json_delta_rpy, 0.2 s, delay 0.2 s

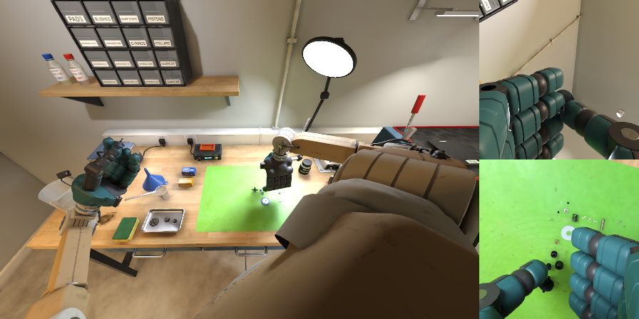R 299 -524 94, 4 0 -100, -85 53 -3, 25, tips 0 -27 180, 43 24 184, 14 24 184, -14 24 184, -43 24 184. L 574 -65 411, -5 -74 67, -58 57 58, 0, tips 0 15 179, 43 -6 183, 14 -6 183, -14 -6 183, -43 -6 183. Camera 75 -64 731, 50 -51 -70, -72 -70 0

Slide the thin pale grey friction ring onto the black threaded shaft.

{"right": {"position": {"x": -6.1, "y": -4.3, "z": -5.7}, "rotation": {"roll": -0.2, "pitch": 0.3, "yaw": -3.0}}}
